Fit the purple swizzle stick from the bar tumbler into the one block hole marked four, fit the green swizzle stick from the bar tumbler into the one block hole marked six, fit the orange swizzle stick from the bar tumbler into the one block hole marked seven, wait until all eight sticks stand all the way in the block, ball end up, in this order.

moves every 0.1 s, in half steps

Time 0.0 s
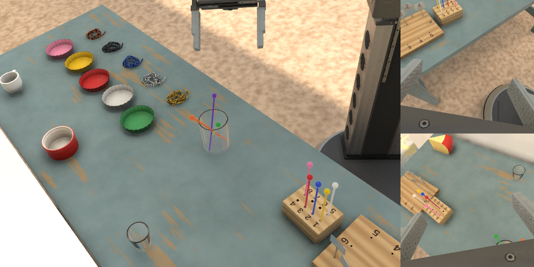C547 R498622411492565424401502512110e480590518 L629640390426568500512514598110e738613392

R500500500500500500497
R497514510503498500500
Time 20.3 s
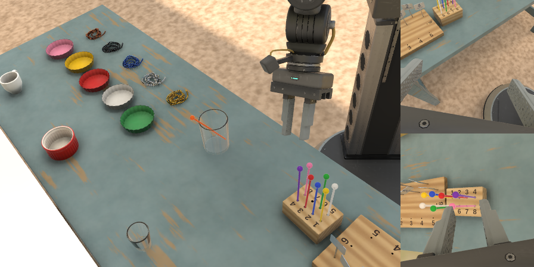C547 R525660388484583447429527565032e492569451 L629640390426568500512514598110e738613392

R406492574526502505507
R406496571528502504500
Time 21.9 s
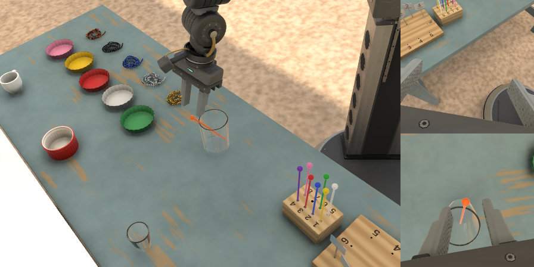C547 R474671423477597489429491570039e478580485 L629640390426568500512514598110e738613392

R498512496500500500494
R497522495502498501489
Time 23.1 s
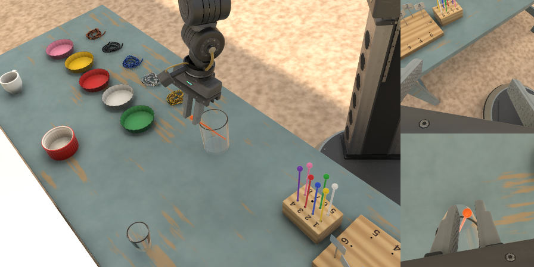C547 R472679422477597491428489569014e478582481 L629640390426568500512514598110e738613392

hold
hold
hold
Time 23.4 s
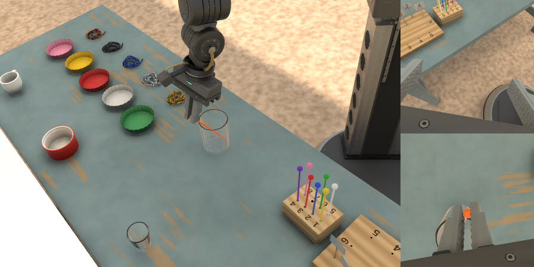C547 R472679422477597491428489569010e478582481 L629640390426568500512514598110e738613392

R492486497
R483468492
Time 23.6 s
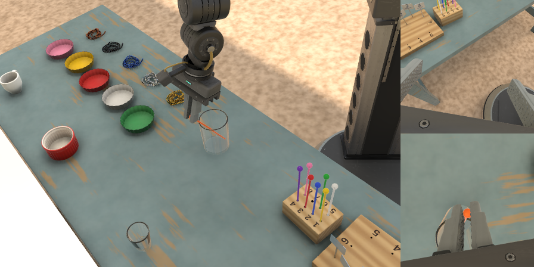C547 R471677421477597491428489569010e478582481 L629640390426568500512514598110e738613392

R473446486
R464434484
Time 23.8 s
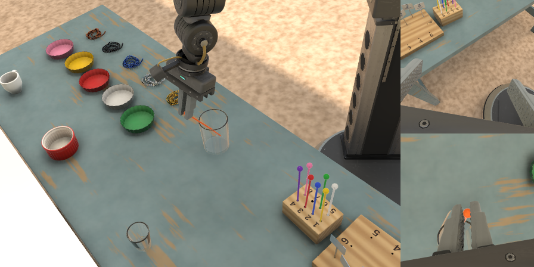C547 R468671420477597491428489569010e479580481 L629640390426568500512514598110e738613392

R455420480
R460416476499498502500
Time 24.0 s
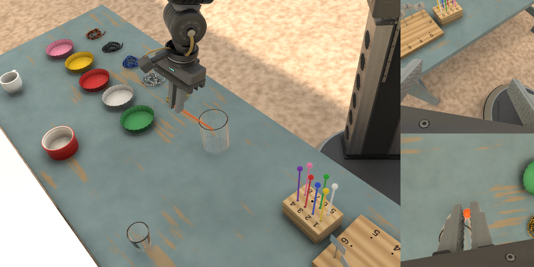C547 R464663418477597491428489569010e480576481 L629640390426568500512514598110e738613392

R492418468496492505500
R535428462492482507500
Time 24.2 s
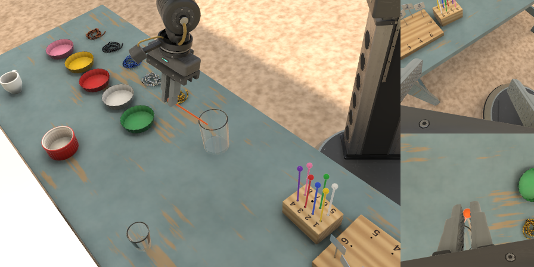C547 R464656415475596488426489566010e482571481 L629640390426568500512514598110e738613392

R573446456488472509500
R595462457485466509500
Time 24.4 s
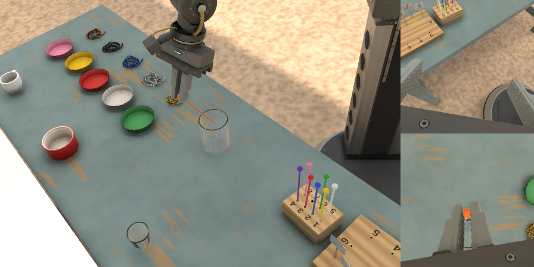C547 R472650410474595482420489559010e484567481 L629640390426568500512514598110e738613392

R600476459484464508500
R602484458484464508500
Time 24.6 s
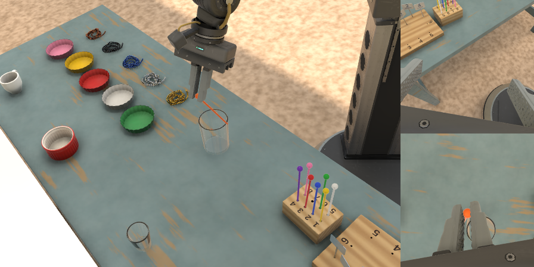C547 R482648406474593473413490549010e485565481 L629640390426568500512514598110e738613392

R600490459484464508500
R600494459483462509500
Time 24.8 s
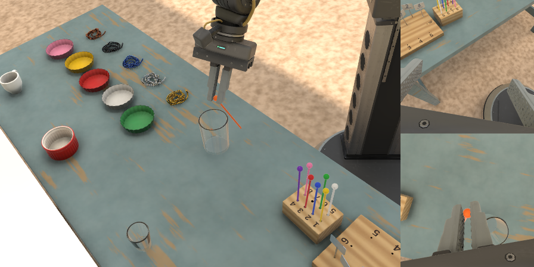C547 R491647402474590465408489539010e487563479 L629640390426568500512514598110e738613392

R600496459481462508500
R600500459484462508500
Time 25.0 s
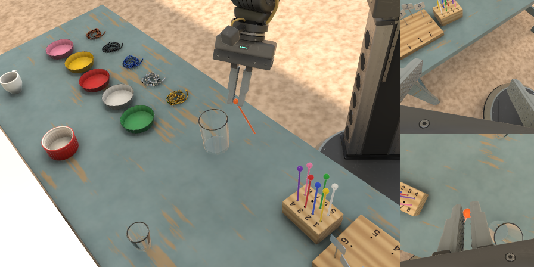C547 R501647398477587457405488527010e488561476 L629640390426568500512514598110e738613392

R598504460484462508500
R596508458483462509500
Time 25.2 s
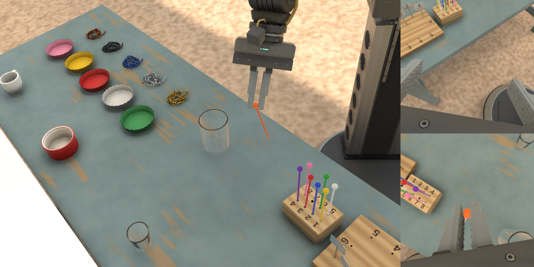C547 R511647394480584449402486515010e490559471 L629640390426568500512514598110e738613392

R592512457481462508500
R586516458484464508500
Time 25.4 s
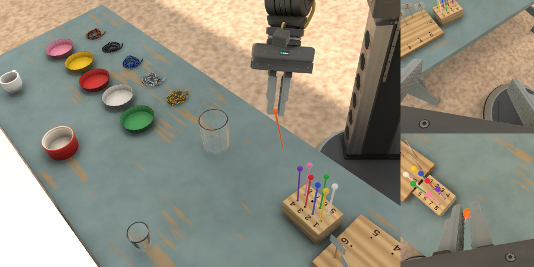C547 R520649390484580442401483504010e492559466 L629640390426568500512514598110e738613392

R582522457483462509500
R576526455483462509500
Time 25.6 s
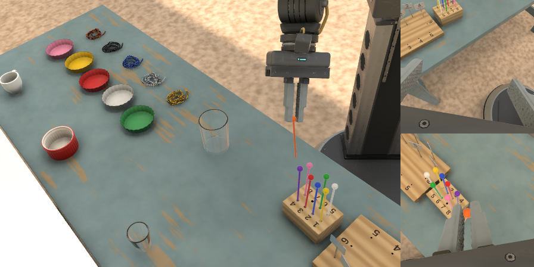C547 R528651386489576436402479492010e494560459 L629640390426568500512514598110e738613392

R565530452483462509500
R555536449484464508500
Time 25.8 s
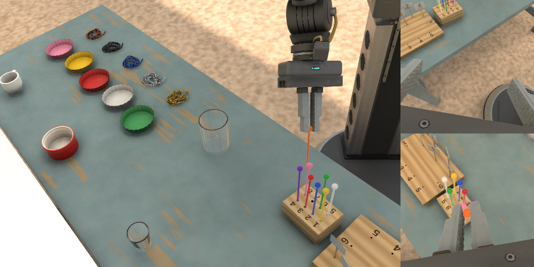C547 R535654381495572431405476481010e494563454 L629640390426568500512514598110e738613392

R536540447485468506500
R515538448488474506500
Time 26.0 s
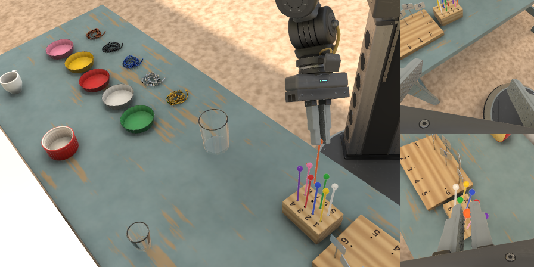C547 R538658375501569428408473473010e492570450 L629640390426568500512514598110e738613392

R499530459492484504500
R491518473
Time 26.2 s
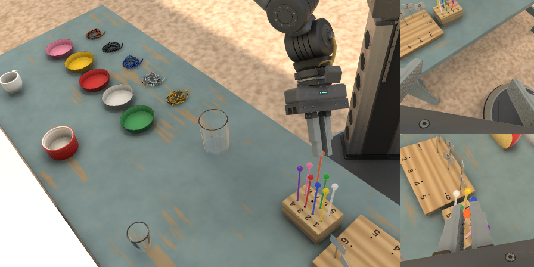C547 R538661372504568426410471469010e490576449 L629640390426568500512514598110e738613392

R491508488497498500500
hold
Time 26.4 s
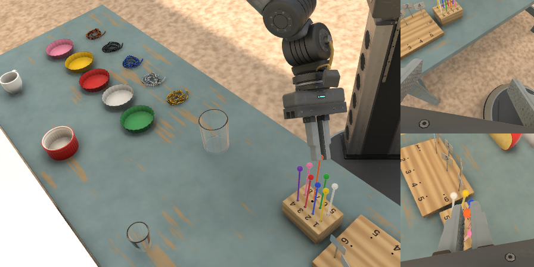C547 R537661371504567426410471469010e489578450 L629640390426568500512514598110e738613392

hold
hold
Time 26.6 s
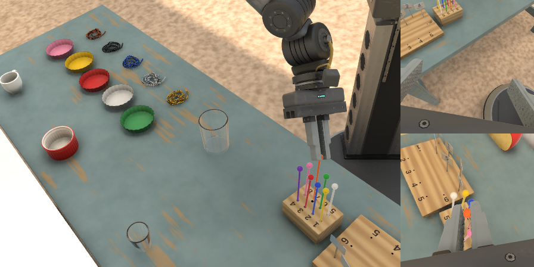C547 R537661371504567426410470469010e488578450 L629640390426568500512514598110e738613392

R497504500
R497508500
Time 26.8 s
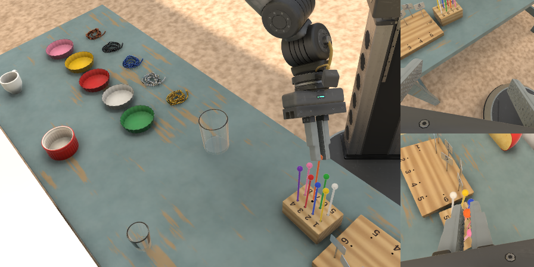C547 R537662371504567426410470469010e488579450 L629640390426568500512514598110e738613392

R497510500
R498510499
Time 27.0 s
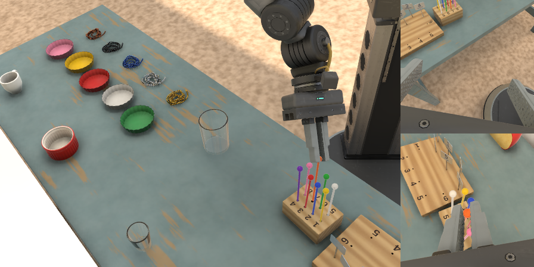C547 R537663371504567426410471469010e488579450 L629640390426568500512514598110e738613392

R500510500
R500512500
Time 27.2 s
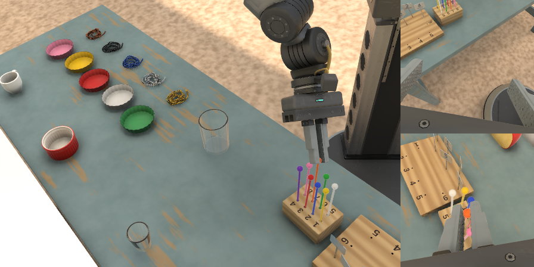C547 R537664371504567426410470469010e488580449 L629640390426568500512514598110e738613392

hold
hold
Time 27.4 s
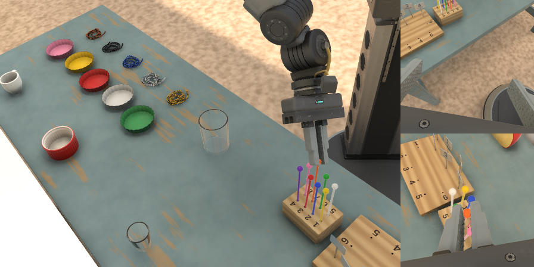C547 R537665371504567426410470469010e488581449 L629640390426568500512514598110e738613392

hold
R502508501
R502518501499500502500
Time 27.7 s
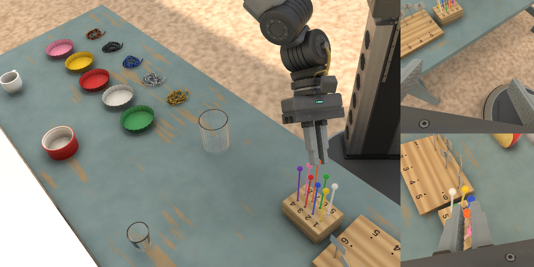C547 R537665371504567426410470469010e488581449 L629640390426568500512514598110e738613392

R502526501
R502526501
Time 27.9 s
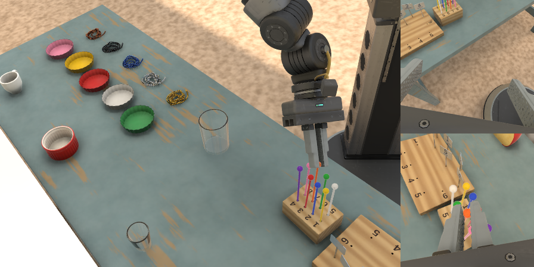C547 R537668371503567425410470469010e488583448 L629640390426568500512514598110e738613392

R500522503e503510490
R500516503e505502491
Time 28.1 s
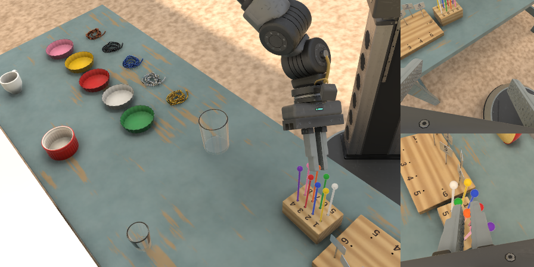C547 R537670371503567426410470469010e488584447 L629640390426568500512514598110e738613392

R500510500499500502500
R500506500499500502514
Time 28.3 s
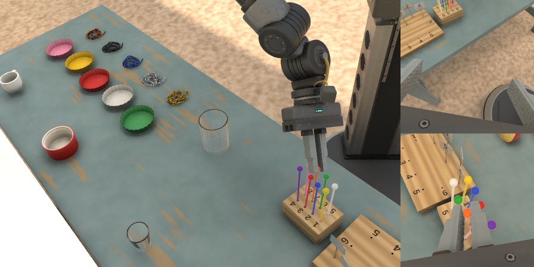C547 R537671371503566425410469469010e488584446 L629640390426568500512514598110e738613392

R500504500500500500506
hold
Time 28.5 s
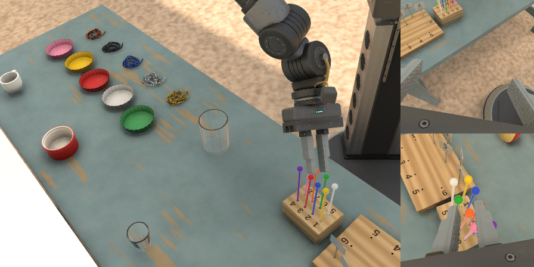C547 R537672371503566425410469469024e488585446 L629640390426568500512514598110e738613392

hold
hold
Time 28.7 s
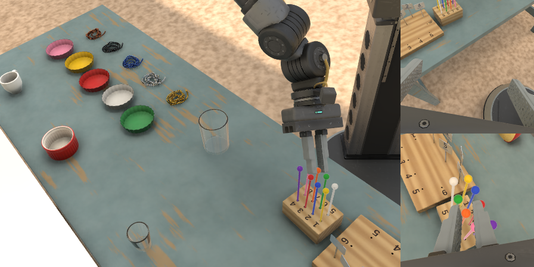C547 R537672371503566425410469469016e488585446 L629640390426568500512514598110e738613392

hold
hold
hold
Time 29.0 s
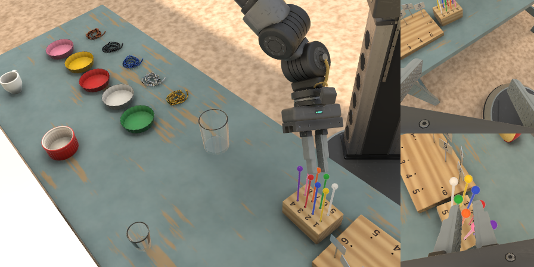C547 R537672371503566425410469469016e488585446 L629640390426568500512514598110e738613392

R501492508
R501482518500500500519
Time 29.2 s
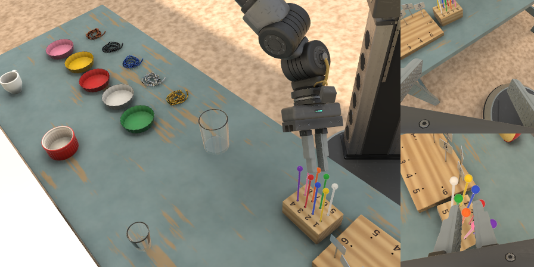C547 R537671372503567425410469469016e488585446 L629640390426568500512514598110e738613392

R501466534
R501448547500500500540
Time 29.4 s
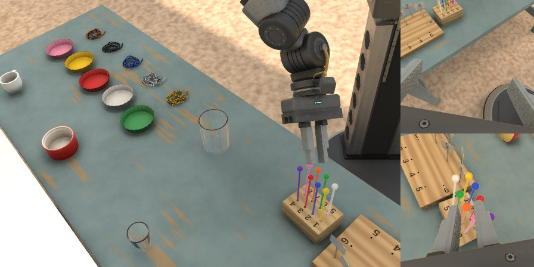C547 R537667376503566425410469469026e487583449 L629640390426568500512513598110e738613392

R509428553500500500540
R515420550500500500540
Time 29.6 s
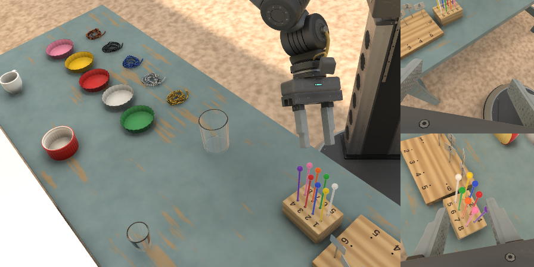C547 R538660381504566425410470469054e486578454 L629640390426568500512514598110e738613392

R514438534499500502533
R510464516
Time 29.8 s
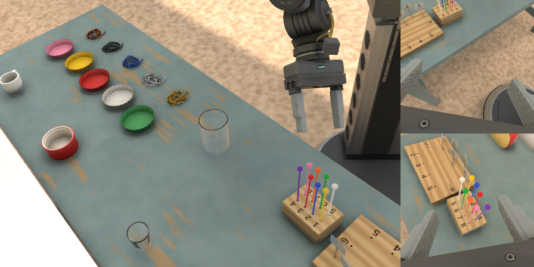C547 R539654384503566425410469469080e488571457 L629640391426568500512514598110e738613392

R505484504
R503486502
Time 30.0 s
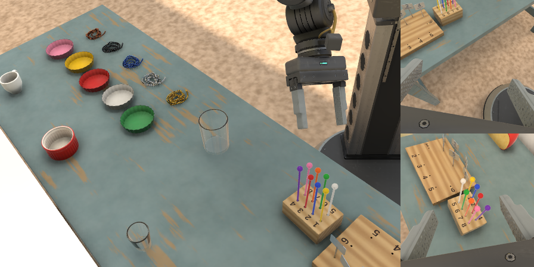C547 R540653384503566425410469469080e489569457 L629640390426568500512514598110e738613392

R506488505503500500500e520470498
R524498508506496499500e563420475
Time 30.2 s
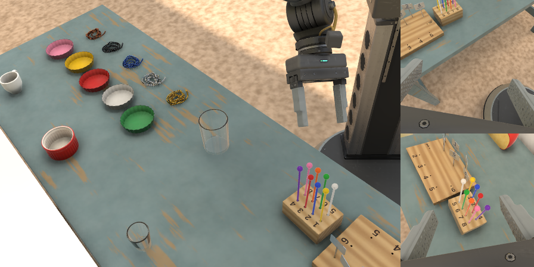C547 R541652385504567426410470469080e491566457 L629640390426568500512514598110e738613392

R519496508504496498500e618368460
R497480500499502502500e631366468
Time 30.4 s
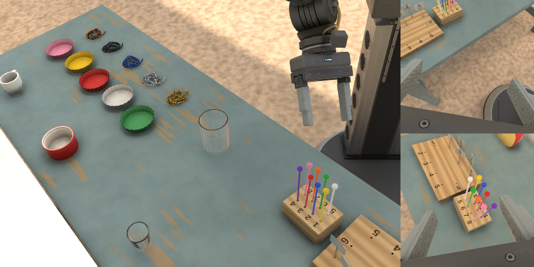C547 R542652386505568427410470467080e501555453 L629640390426568500512514598110e738613392

R485474496496504502500e583422488
R491488498497502500500e528476499
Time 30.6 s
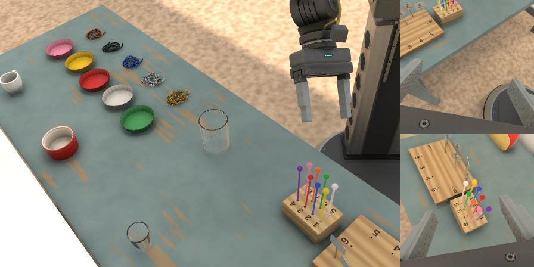C547 R542649385503567426410469469080e511545452 L630640390426567500512513598110e738613392

hold
hold
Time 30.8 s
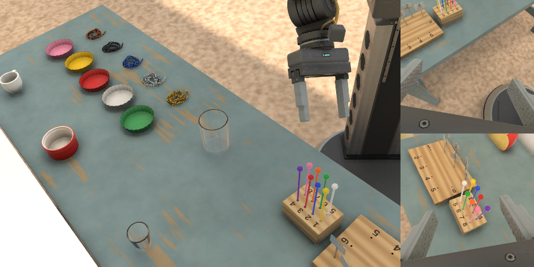C547 R541649385503566425410469469080e512544452 L629640390426568500512514598110e738613392

hold
hold
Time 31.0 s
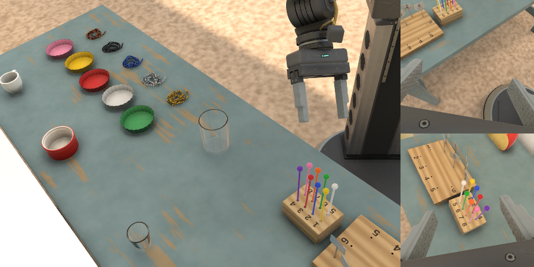C547 R541649385503566425410469469080e512545452 L629640390426568500512514598110e738613392

R504498501
hold
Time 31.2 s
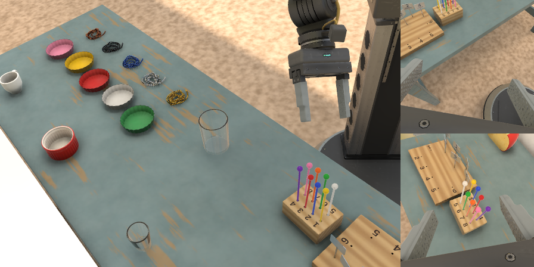C547 R541649385503566425410469469080e512545452 L630640390426568500512514598110e738613392

hold
hold
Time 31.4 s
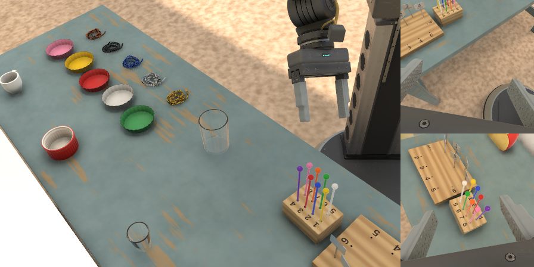C547 R541649385503566425410469469080e512545452 L629640390426568500512514598110e738613392

hold
hold
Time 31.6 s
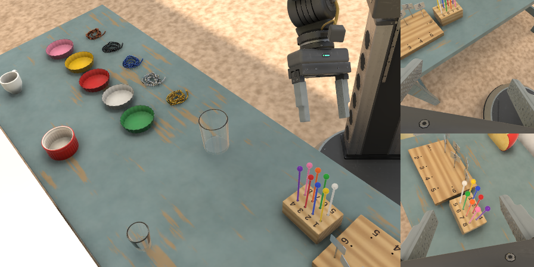C547 R541649385503566425410469469080e512545452 L629640390426568500512514598110e738613392

hold
hold
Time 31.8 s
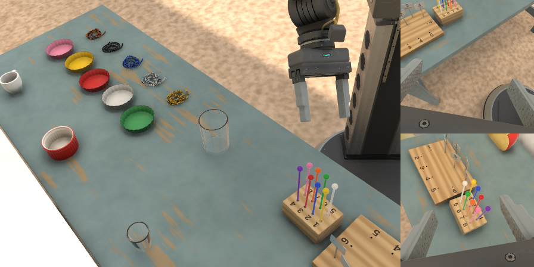C547 R541649385503566425410469469080e512545452 L629640390426568500512514598110e738613392

hold
hold
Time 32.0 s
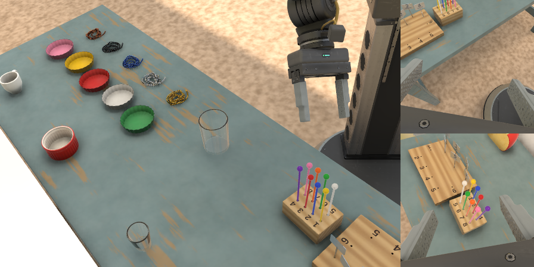C547 R541649385503566425410469469080e512545452 L629640390426568500512514598110e738613392

hold
